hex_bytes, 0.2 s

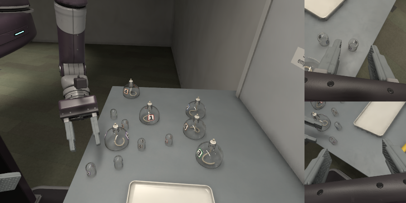R -179 266 126, 60 57 56, 64 8 -77, 94. L -161 351 335, 30 60 -75, -93 0 -37, 50. Camera 423, 2 54 84, 100 -3 0

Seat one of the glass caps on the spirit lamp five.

8008008008008008000007C87F390A80080080077C
